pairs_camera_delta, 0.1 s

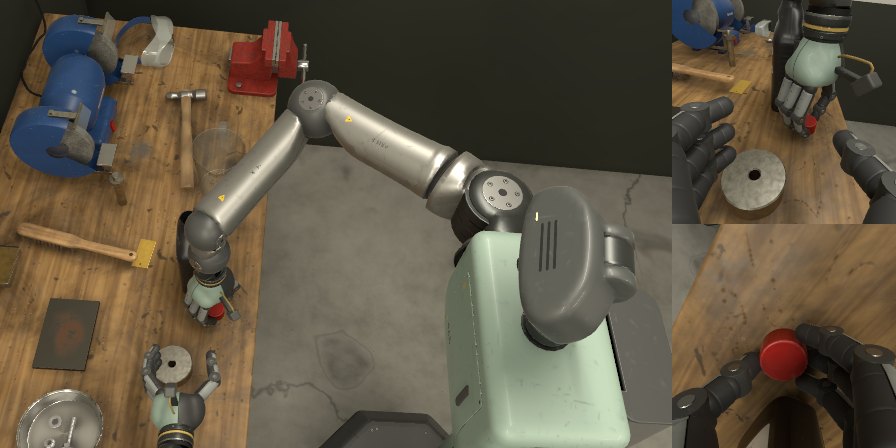R -257 175 1416, -12 53 84, -76 50 -42, 34, tips 0 -27 146, 23 18 147, 0 25 147, -23 16 146. L -284 251 1247, -8 -71 70, 99 1 13, 81, tips 0 51 145, 23 -49 147, 0 -48 147, -23 -48 147. Camera 1335, 12 -53 -84

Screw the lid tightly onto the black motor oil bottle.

R: position x=+0 y=+0 z=+0 grip=-16 thumb thumb_x=+0 thumb_y=+21 thumb_z=-8 index index_x=+0 index_y=-6 index_z=-4 middle middle_x=+0 middle_y=-12 middle_z=-4 ring ring_x=+0 ring_y=-4 ring_z=-3 | L: position x=+0 y=+0 z=+0 grip=+1 thumb thumb_x=+0 thumb_y=+1 thumb_z=+0 index index_x=+0 index_y=-1 index_z=+0 middle middle_x=+0 middle_y=-1 middle_z=+0 ring ring_x=+0 ring_y=-1 ring_z=+0
